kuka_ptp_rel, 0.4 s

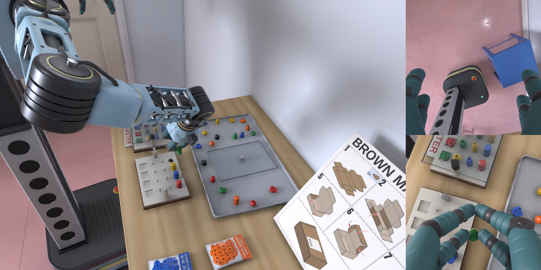R joints 68 94 -98 115 112 -58 -1, 317 -321 92, -6 49 -87, 99 13 0, 0, tips 19 -5 131, 19 8 130, -19 13 131, -19 -13 131. L joints 109 117 -97 125 -92 103 -14, 276 478 247, 0 0 -100, 92 -38 0, 112, tips 19 66 131, 19 -66 131, -19 -66 131, -19 66 131. Torso joints 729. Base. Camera 99 -921 660, 34 68 -65, 90 -45 1

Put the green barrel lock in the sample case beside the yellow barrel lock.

R: PTP_REL {A1 -2.69, A2 -4.97, A3 -1.33, A4 -1.50, A5 -3.15, A6 -0.90, A7 -7.97}
